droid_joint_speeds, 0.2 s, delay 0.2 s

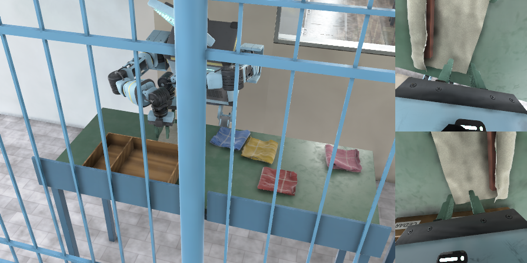R joints 115 18 -78 85 85 -100 -121, 546 -61 48, -3 1 -100, -12 99 2, 37. L joints 135 0 -100 97 99 -80 102, 419 -77 48, 7 2 -100, 12 -99 -1, 37. Torso joints 345. Base. Camera 2002 533 1170, -79 -23 -58, -28 96 0

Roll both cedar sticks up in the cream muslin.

[0.00, 0.00, 0.00, 0.00, 0.00, 0.00, 0.00, 0.67, 0.00, -0.02, 0.00, -0.02, 0.00, 0.00, 0.00, 0.66, 0.000, 0.000, 0.000, 0.00]
